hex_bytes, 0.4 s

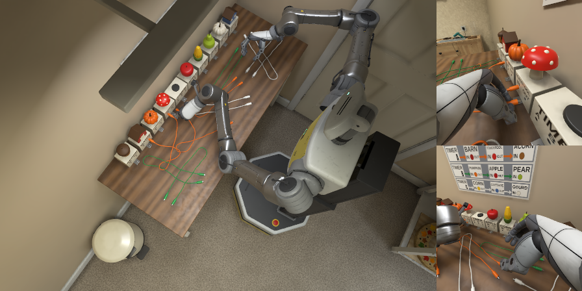R 227 1310 853, -26 84 -48, -88 0 48, 40, tips 14 23 134, 25 79 135, 6 79 135, -11 80 131. L -116 1480 624, -42 87 28, 55 0 83, 0, tips 18 -40 122, 19 -61 123, 7 -49 67, -11 -47 60. Base. Camera 1513, 5 96 29, 100 -6 0

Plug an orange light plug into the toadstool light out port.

8037FC7FF8008008009E880080080080080080080080080080080080080A7F48068197F77F4FE97F38668347E47AA844800800800800800800800800800
